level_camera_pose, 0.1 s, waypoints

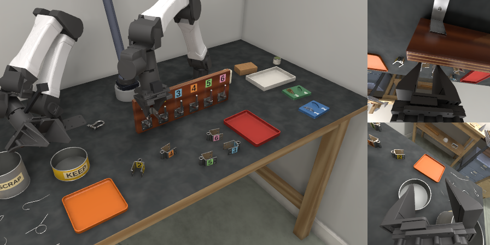R -343 532 657, 68 44 -59, -36 -50 -79, 75. L -110 550 814, 14 97 -21, 85 0 53, 29. Camera 645, -1 59 81, 100 1 0
R414633414568544441464450421075 L473638453514597479585500553029

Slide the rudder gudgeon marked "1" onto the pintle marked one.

L473643453514597479585499553020
